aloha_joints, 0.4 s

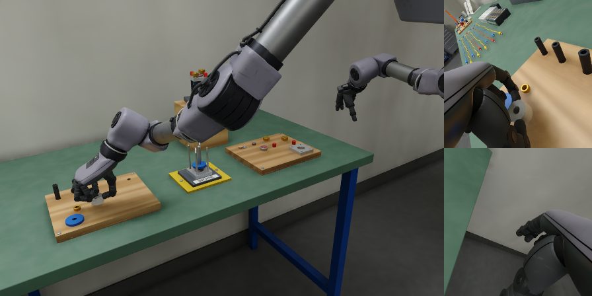R joints 20 0 75 163 55 -172, 612 -204 945, 4 -22 -97, 99 -12 7, 96, tips 15 -12 123, 26 105 124, 5 106 125, -16 106 122, -40 102 103. L joints 1 40 55 3 -57 87, 330 727 899, 0 0 -100, 0 -100 0, 14, tips 15 -26 108, 23 -66 110, 5 -44 63, -12 -47 85, -28 -40 51. Torso joints 644. Base. Camera -494 620 1365, 88 -25 -40, -28 -96 -3
[0.026, 0.697, 0.968, 0.060, -0.990, 1.525, 0.15, 0.015, -0.026, 0.108, 0.023, -0.066, 0.110, 0.005, -0.044, 0.063, -0.012, -0.047, 0.085, -0.028, -0.040, 0.051, 0.348, 0.000, 1.308, 2.841, 0.968, -3.007, 1.00, 0.015, -0.012, 0.123, 0.026, 0.105, 0.124, 0.005, 0.106, 0.125, -0.016, 0.106, 0.122, -0.040, 0.102, 0.103, 0.644, 0.000, 0.000, 0.000]

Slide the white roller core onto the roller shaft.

[0.018, 0.697, 0.983, 0.060, -0.999, 1.530, 0.00, 0.018, -0.041, 0.102, 0.022, -0.051, 0.102, 0.005, -0.044, 0.063, -0.013, -0.060, 0.099, -0.027, -0.040, 0.051, 0.348, 0.001, 1.309, 2.841, 0.968, -3.007, 1.00, 0.015, -0.012, 0.123, 0.026, 0.105, 0.124, 0.005, 0.106, 0.125, -0.016, 0.106, 0.122, -0.040, 0.102, 0.103, 0.644, 0.000, 0.000, 0.000]
